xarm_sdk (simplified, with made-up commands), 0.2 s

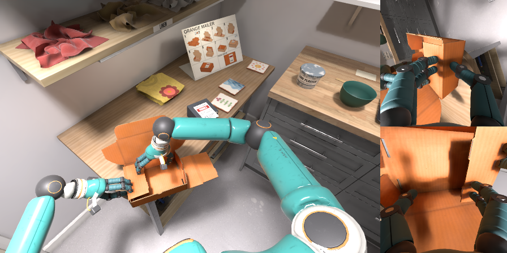R 520 -77 873, 12 22 -97, 12 96 24, 105, tips 0 -61 145, 12 61 146, -12 60 147. L 480 52 871, -14 -73 -67, 15 65 -74, 22, tips 0 21 146, 12 -18 146, -12 -19 146. Base. Camera 105 21 1582, 55 -35 -76, -52 -86 2
right.set_servo_cartesian([520.2, -76.7, 872.9, 166.3, 5.1, 171.7])
right.set_gripper_position(707)
right.move_thumb(0.0, -61.4, 145.3)
right.move_index(11.5, 60.8, 146.3)
right.move_middle(-11.5, 60.2, 146.7)
left.set_servo_cartesian([480.5, 51.9, 870.9, -131.9, 1.2, 168.2])
left.set_gripper_position(151)
left.move_thumb(0.0, 20.8, 145.9)
left.move_index(11.5, -18.1, 146.0)
left.move_middle(-11.5, -19.4, 146.4)
base.move(0.0, 0.0, 0.0)

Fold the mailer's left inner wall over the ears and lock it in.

right.set_servo_cartesian([520.1, -75.7, 861.9, 166.5, 5.0, 171.7])
right.set_gripper_position(712)
right.move_thumb(0.0, -62.0, 145.0)
right.move_index(11.5, 61.7, 146.7)
right.move_middle(-11.5, 61.1, 146.3)
left.set_servo_cartesian([480.6, 52.5, 869.8, -131.9, 1.3, 168.2])
left.set_gripper_position(140)
left.move_thumb(0.0, 20.5, 145.8)
left.move_index(11.5, -14.7, 145.9)
left.move_middle(-11.5, -19.6, 146.4)
